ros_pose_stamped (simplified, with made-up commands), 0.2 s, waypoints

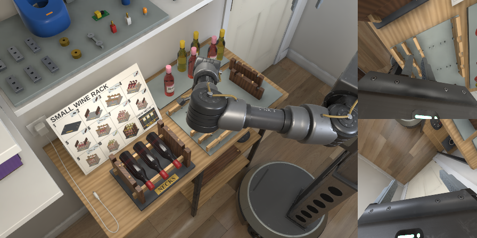R 431 -421 291, 0 0 -100, 68 74 0, 110. L 503 298 151, 0 0 -100, 68 -74 0, 22. Base. Camera 135 903 1216, 34 -42 -84, -78 -62 0
right_pose: {position: {x: 0.4310, y: -0.4206, z: 0.2910}, orientation: {x: 0.364, y: 0.931, z: 0.001, w: 0.000}}
right_gripper: {position: 0.1100}
left_pose: {position: {x: 0.5033, y: 0.2984, z: 0.1506}, orientation: {x: -0.931, y: -0.364, z: -0.001, w: 0.001}}
left_gripper: {position: 0.0216}
base: {forward: 0.0000, left: 0.0000, turn_left: 0.000}

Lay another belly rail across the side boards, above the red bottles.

right_pose: {position: {x: 0.4310, y: -0.4202, z: 0.2911}, orientation: {x: 0.364, y: 0.931, z: 0.001, w: 0.000}}
left_pose: {position: {x: 0.5003, y: 0.2703, z: 0.1354}, orientation: {x: -0.896, y: -0.444, z: -0.001, w: 0.001}}
